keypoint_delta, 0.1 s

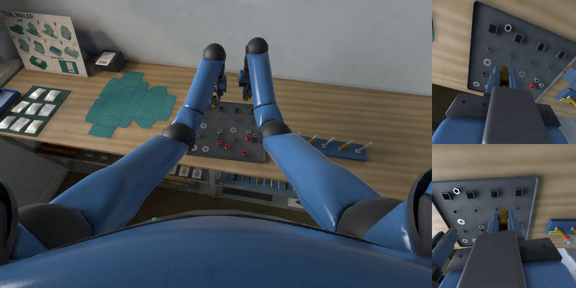R 143 610 582, 0 100 -1, 100 0 2, 20. L -6 611 552, 0 100 0, 100 0 2, 20. Base. Camera 756, 0 88 47, 100 0 0

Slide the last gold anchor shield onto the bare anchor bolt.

R514475515520500500480500500 L520474498481501498521501499
